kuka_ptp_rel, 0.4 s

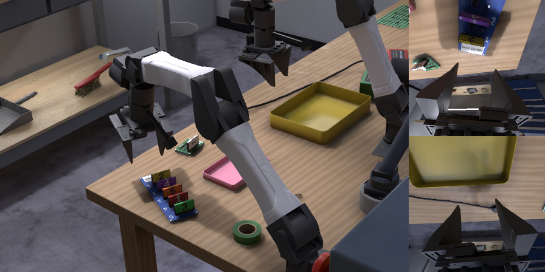R joints 0 26 74 81 89 1, 398 -295 115, -2 1 -100, 1 100 1, 75. L joints 18 49 45 70 87 -15, 533 154 73, 25 -13 -96, 55 84 3, 75. Camera -345 1252 923, 47 -73 -50, -85 -52 -5

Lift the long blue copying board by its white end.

L: PTP_REL {A1 0.52, A2 1.22, A3 6.06, A4 -2.51, A5 0.00, A6 0.06}
